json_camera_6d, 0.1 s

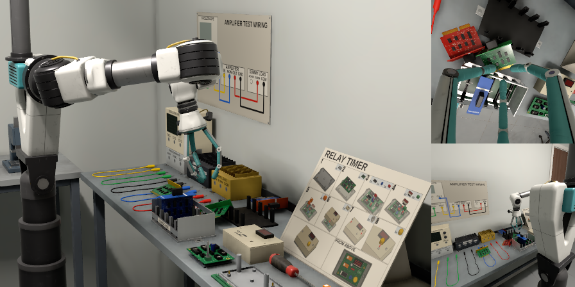R -29 101 2121, 25 96 12, 31 3 -95, 31, tips 0 -23 200, 20 11 199, -17 10 199. Base. Camera 676, 0 -98 -21
{"arm": {"position": [-0.029, 0.101, 2.121], "rotation": [0.916, -0.274, 0.293, 0.314, 0.034, -0.949], "gripper": 0.031, "thumb": [0.000, -0.023, 0.200], "index": [0.020, 0.011, 0.199], "middle": [-0.017, 0.010, 0.199]}, "base": [0.000, 0.000, 0.000]}

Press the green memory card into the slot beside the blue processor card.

{"arm": {"position": [-0.002, 0.101, 2.133], "rotation": [0.954, -0.284, -0.099, -0.042, 0.198, -0.979], "gripper": 0.019, "thumb": [0.000, -0.016, 0.198], "index": [0.012, 0.006, 0.197], "middle": [-0.009, 0.005, 0.197]}, "base": [0.000, 0.000, 0.000]}
